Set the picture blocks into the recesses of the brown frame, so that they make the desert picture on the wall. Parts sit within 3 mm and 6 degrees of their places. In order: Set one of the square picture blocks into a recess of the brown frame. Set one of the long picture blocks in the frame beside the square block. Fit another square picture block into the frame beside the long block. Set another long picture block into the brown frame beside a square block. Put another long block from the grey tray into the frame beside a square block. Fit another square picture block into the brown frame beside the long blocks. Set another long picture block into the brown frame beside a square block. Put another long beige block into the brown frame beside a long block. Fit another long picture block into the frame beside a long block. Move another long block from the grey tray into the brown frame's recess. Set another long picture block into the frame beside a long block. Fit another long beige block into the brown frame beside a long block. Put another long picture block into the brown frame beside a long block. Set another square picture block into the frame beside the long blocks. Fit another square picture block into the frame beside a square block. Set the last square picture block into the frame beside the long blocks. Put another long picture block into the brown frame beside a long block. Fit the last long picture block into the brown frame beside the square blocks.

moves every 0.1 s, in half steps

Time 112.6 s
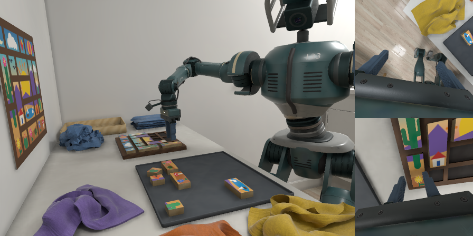C511 R491570517499600500460500592040e520498584 L605513373500600500426500567110e677476379

R534486423500464500500
R539496409500462500500
R543500401500462500500
R545502400500462500500
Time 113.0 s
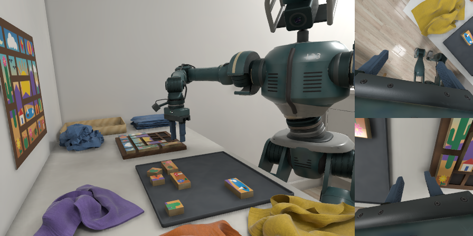C511 R499568499499600500437500578047e508507573 L605513373500600500426500567110e677476379

R546500399500462500500
R545500400500462500500e446552396
R545500397500462500500e454544388
R544500399500464500500
